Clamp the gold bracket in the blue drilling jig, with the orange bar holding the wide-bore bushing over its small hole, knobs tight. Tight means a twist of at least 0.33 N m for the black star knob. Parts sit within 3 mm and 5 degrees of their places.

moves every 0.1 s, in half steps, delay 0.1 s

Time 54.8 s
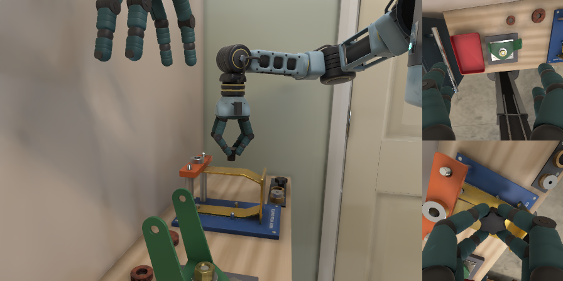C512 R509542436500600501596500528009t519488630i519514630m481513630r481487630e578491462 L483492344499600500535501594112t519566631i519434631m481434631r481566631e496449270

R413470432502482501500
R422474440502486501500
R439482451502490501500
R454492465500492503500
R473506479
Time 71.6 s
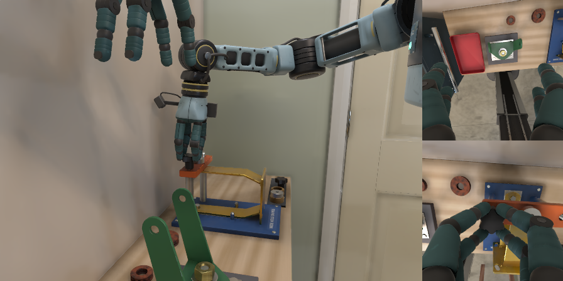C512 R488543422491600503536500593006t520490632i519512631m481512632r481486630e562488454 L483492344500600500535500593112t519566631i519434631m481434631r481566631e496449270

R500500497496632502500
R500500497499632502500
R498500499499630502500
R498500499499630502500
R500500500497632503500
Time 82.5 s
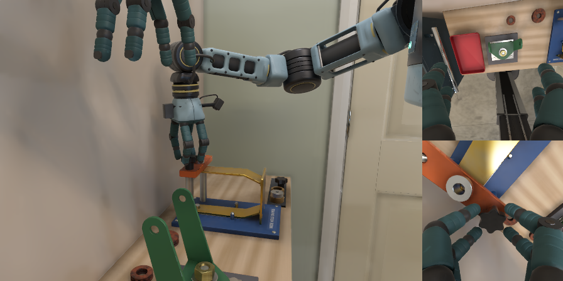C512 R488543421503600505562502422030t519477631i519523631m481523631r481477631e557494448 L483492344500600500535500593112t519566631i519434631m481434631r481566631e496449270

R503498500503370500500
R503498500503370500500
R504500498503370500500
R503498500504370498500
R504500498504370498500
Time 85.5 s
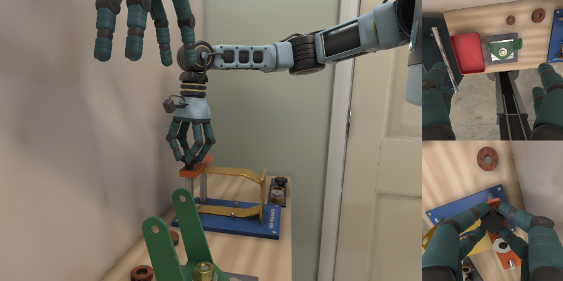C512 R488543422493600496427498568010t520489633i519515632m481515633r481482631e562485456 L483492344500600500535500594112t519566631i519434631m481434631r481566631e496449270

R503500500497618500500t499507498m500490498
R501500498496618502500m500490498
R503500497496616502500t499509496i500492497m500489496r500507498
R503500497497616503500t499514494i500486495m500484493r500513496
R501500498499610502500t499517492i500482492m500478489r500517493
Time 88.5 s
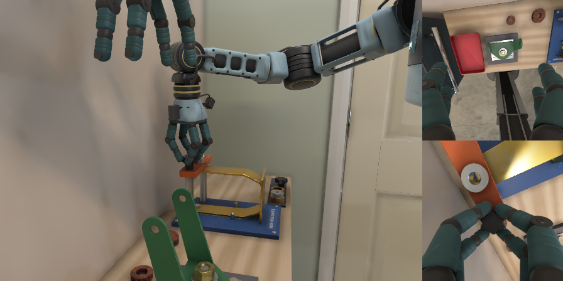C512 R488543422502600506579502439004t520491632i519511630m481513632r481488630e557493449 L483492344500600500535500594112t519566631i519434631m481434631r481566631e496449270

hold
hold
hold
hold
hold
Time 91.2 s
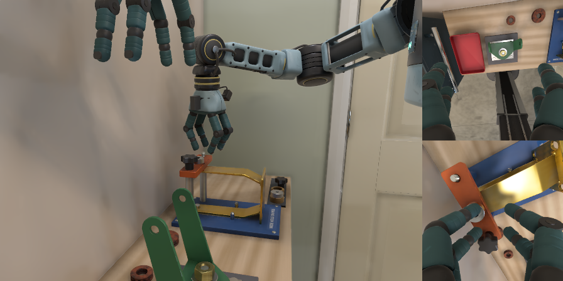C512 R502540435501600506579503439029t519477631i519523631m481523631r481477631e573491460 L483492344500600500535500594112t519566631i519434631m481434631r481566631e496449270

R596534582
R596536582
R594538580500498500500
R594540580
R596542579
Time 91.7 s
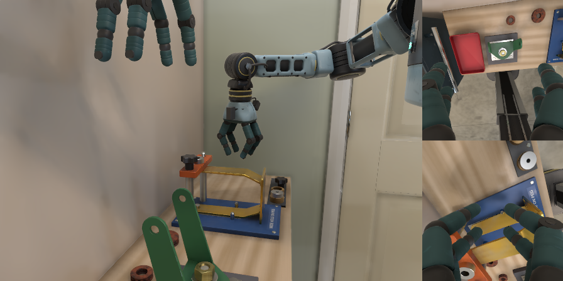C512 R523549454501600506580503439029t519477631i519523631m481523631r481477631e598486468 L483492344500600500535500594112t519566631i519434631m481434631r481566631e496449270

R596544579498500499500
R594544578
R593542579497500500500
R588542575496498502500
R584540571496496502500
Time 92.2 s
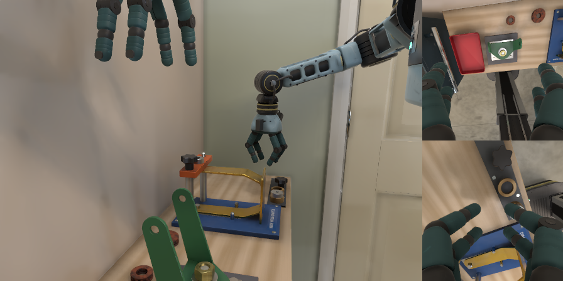C512 R544559472501600503580501440029t519477631i519523631m481523631r481477631e615476468 L483492344500600500535500594112t519566631i519434631m481434631r481566631e496449270

R572538561496498502500
R557534547496498502500
R539532532
R522526517
R510516506500500500500
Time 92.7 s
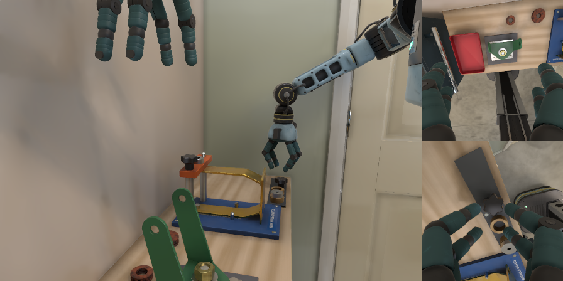C512 R556567482500600500581500441029t519477631i519523631m481523631r481477631e620472467 L483492345500600500535500594112t519566631i519434631m481434631r481566631e496449270

hold
hold
R503498497
hold
hold
R500506497
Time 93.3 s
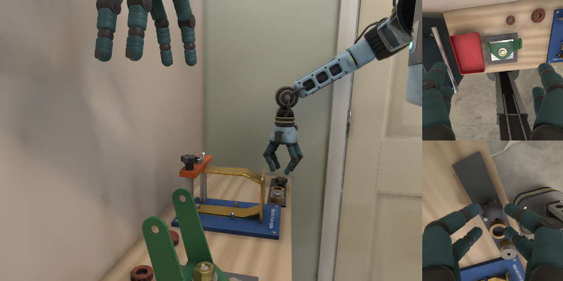C512 R556568483500600500581500441029t519477631i519523631m481523631r481477631e620472467 L483492345500600500535500594112t519566631i519434631m481434631r481566631e496449270

R500516497
R501526496
R501530496
R503530497
R501526498
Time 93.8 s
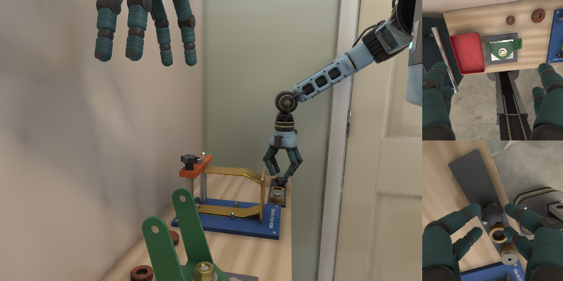C512 R556573483500600500581500441029t519477631i519523631m481523631r481477631e618475467 L483492345500600500535500594112t519566631i519434631m481434631r481566631e496449270

R500520497
R501514498
hold
hold
hold
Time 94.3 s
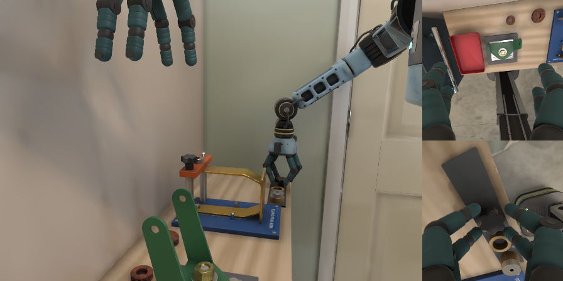C512 R556577483500600500581500441029t519477631i519523631m481523631r481477631e617477467 L483492345500600500535500594112t519566631i519434631m481434631r481566631e496449270

Rt500505500i500496500m500495500r500505500
hold
Rt500505500i500496500m500495500
Rt500505500i500496500m500495500r500505500
Rt500505500i500496500m500495500
Rt500505500i500496500m500495500r500505500
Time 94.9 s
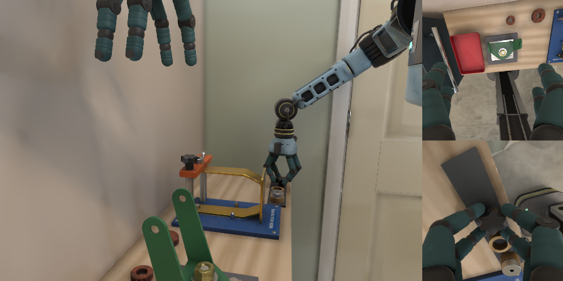C512 R556577483500600500581500441017t519484631i519518631m481517631r481483631e617477467 L483492345500600500535500594112t519566631i519434631m481434631r481566631e496449270

Rt500505500i500496500m500494500r500505500
Rt500506500i500501500m500493499r500499500
Rt500507499m500492499r500499500
Rt499508499m500492499
Rt499508499m500491499
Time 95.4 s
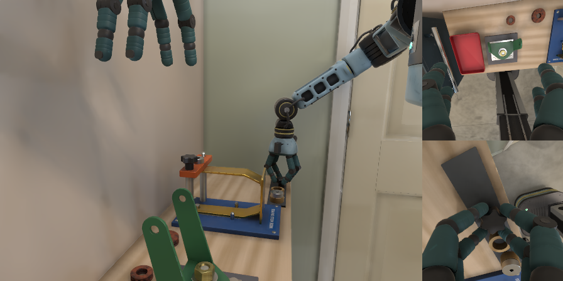C512 R556577483500600500581500441014t519488632i519518631m481515633r481484631e617477467 L483492344500600500535500594112t519566631i519434631m481434631r481566631e496449270

Rm500490498
Rt499505498m500491498r500501500
Rt499509496i500493498m500487495r500507498
Rt499513494i500487495m500481491r500513495
Rt499515493i500483494m500477489r500516493
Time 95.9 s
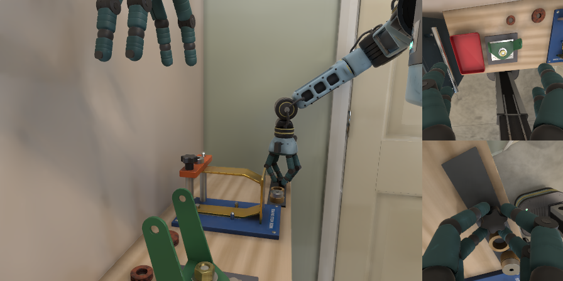C512 R556577483500600500581500441011t520490633i519517631m481515633r481487631e617477467 L483492344500600500535500594112t519566631i519434631m481434631r481566631e496449270

hold
hold
R501490498
R501478498
R500464497
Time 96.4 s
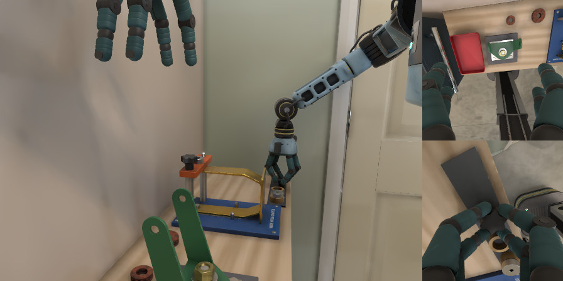C512 R556576483500600500581500441007t520491632i519515630m481513633r481489630e617476467 L483492345500600500535501594112t519566631i519434631m481434631r481566631e496449270

R498452496500496500500
R489442491500488500500
R474436485500478500500
R452432473500468500500
R428426463500460500500
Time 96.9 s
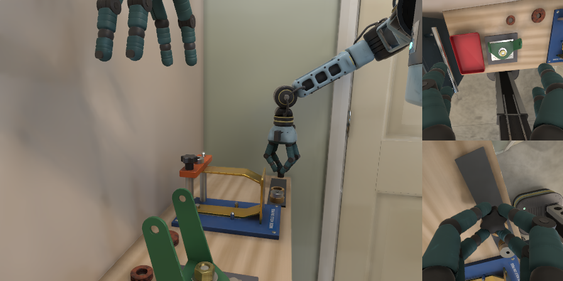C512 R553565481500600500586500448007t520491632i519515630m481513633r481489630e619473467 L483492344500600500535501594112t519566631i519434631m481434631r481566631e496449270

R412426455500456500500
R403426449500454500500
R399432446500452500500
R397436441500452500500
R396440440500452500500
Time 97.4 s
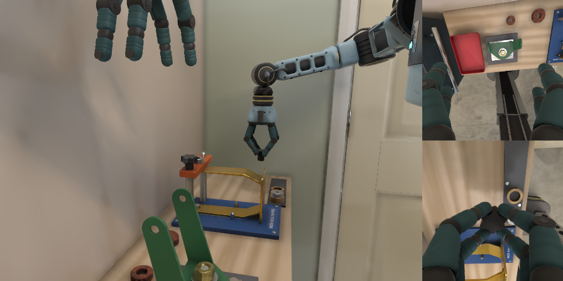C512 R533549471500600500598500481007t520491632i519514630m481513633r481489630e606481468 L483492345499600500535501594112t519566631i519434631m481434631r481566631e496449270

R393444440500454500500
R390450438500454500500e386526485
R390454438500454500500
R397462441500456500500
R407470448500458503500
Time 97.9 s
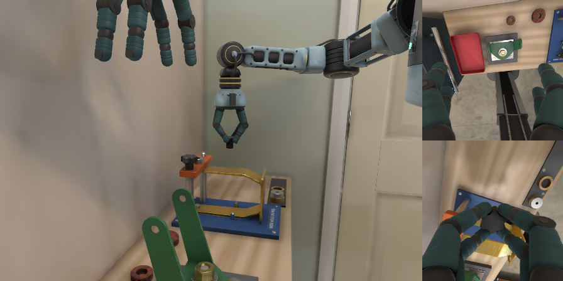C512 R508538458501600500598499518007t520491632i519514630m481513633r481489630e582487465 L483492344499600500535501593112t519566631i519434631m481434631r481566631e496449270

R431482460500464503500
R456494474500470503500
R479508487502480501500
R492514493
R500512497500496500500
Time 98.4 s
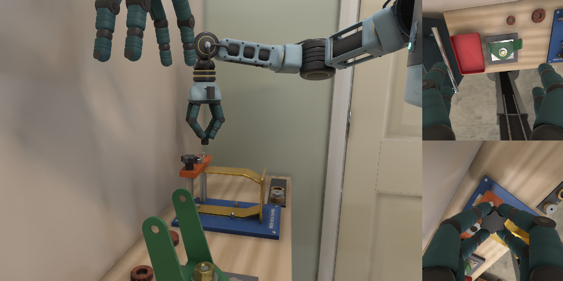C512 R495536451501600500591499541007t520491632i519514630m481513633r481489630e571487460 L483492344500600500535500593112t519566631i519434631m481434631r481566631e496449270

hold
R503500500499500502500
hold
hold
R501504498
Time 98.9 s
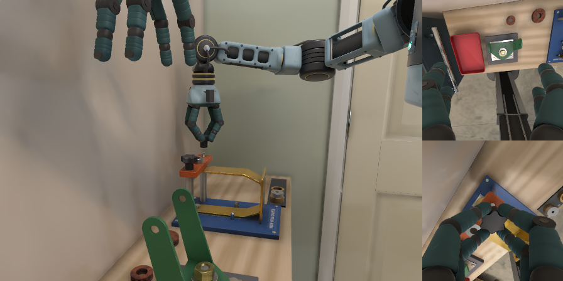C512 R495537451500600500591500541007t520491632i519514630m481513633r481489630e572488460 L483492344500600500535500594112t519566631i519434631m481434631r481566631e496449270

R501510498
R500514497
R501512498
R501510498
R501510498
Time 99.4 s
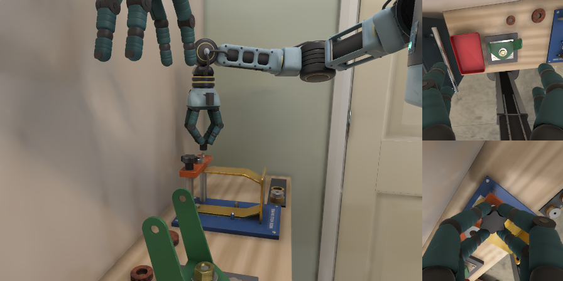C512 R495539451500600500591500541007t520491632i519514630m481513633r481489630e571489460 L483492344500600500535500594112t519566631i519434631m481434631r481566631e496449270

R503510497
R503508497
R501508498
R503506500
R503506500
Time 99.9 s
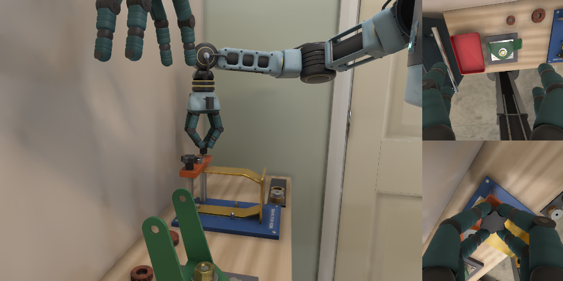C512 R495542451500600500591500541007t520491632i519515630m481513633r481489630e571489460 L483492344500600500535500594112t519566631i519434631m481434631r481566631e496449270

R503504500
R503504497
hold
hold
R503502500500542500500
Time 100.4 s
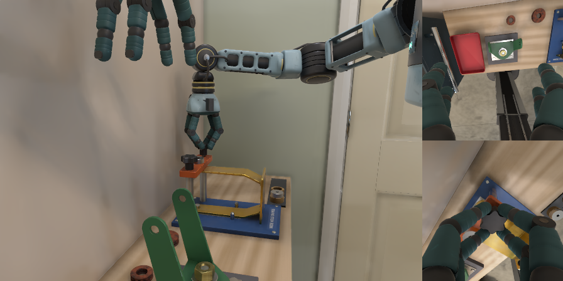C512 R495542451500600500591500541007t520491632i519514630m481513632r481489630e571490460 L483492344500600500535500594112t519566631i519434631m481434631r481566631e496449270

R503502500500584500500
R503502500500614500500
R504502498500622500500
R506502500500624500500
R506500500500626500500
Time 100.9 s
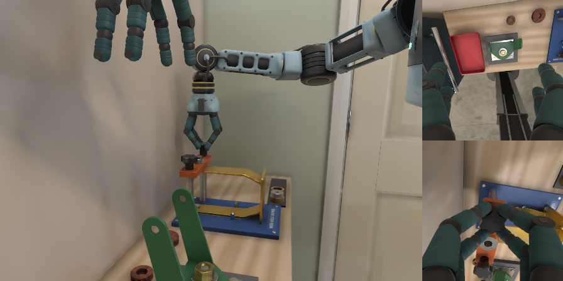C512 R495542451499600500597500475007t520491632i519514630m481513632r481489630e572491459 L483492344500600500535500594112t519566631i519434631m481434631r481566631e496449270

R506500500498626499500
R507500498498626499500
R507500498500624500500
R505500497501624498500
R505500497501624498500
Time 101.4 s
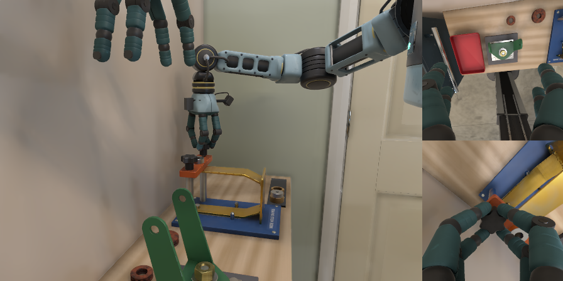C512 R495542451500600500535500406006t520491632i519514630m481512632r481488630e572494458 L483492344500600500535500594112t519566631i519434631m481434631r481566631e496449270

R507498495498624499500
R507498495500624500500
R507500495500626500500
R507500495500626500500t499507496i500492497m500487494r500508497
R505500494500618500500t499495498i500502499m500500497r500497499
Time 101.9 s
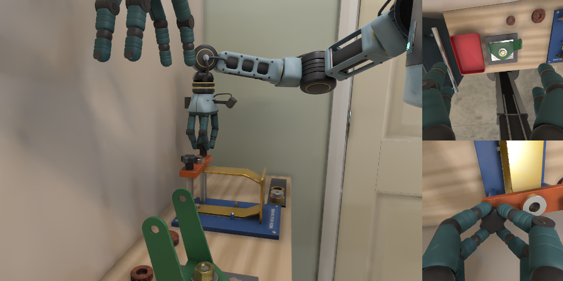C512 R495543451500600500443500418006t520491632i519514630m481513632r481488630e572496457 L483492345500600500535500593112t519566631i519434631m481434631r481566631e496449270

R505498494498582499500t499487500i500508501m500509499r500490501
R505498494t499487500i500509501m500510499r500489501
R505498494500514500500t498489500i500509501m500509499r500490501
Rt499496500i500504501m500506500r500493501
Rt499500500i500501500r500498500
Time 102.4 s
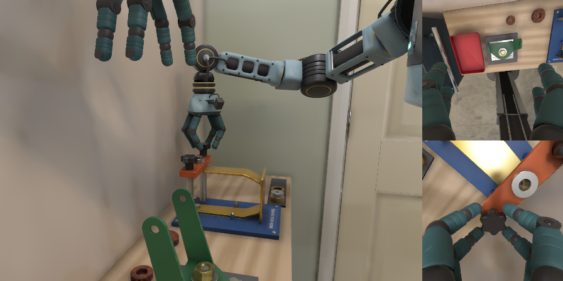C512 R496543451500600500412500452030t519476631i519523631m481523631r481477631e572498456 L483492344499600500535500593112t519566631i519434631m481434631r481566631e496449270

Rm500501500r500501500
Rt500501500m500498500
R503498500
R503498500501476498500
R501498498501436496500
